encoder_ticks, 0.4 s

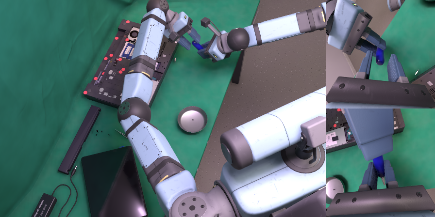R joints 88 31 -104 102 -126 43 -131, 648 -47 879, 51 43 -74, 64 -77 0, 19. L joints 71 4 -61 47 106 -104 -159, 683 -14 913, -57 -48 -67, 18 72 -67, 36. Torso joints 211. Camera -217 434 2236, 46 -16 -87, -41 -91 -4
3046,2398,868,3207,609,2539,559,19,2858,2088,1352,2577,3252,868,241,36,211

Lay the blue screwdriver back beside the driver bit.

3033,2371,884,3180,620,2599,644,0,2866,2183,1380,2683,3288,822,287,36,211
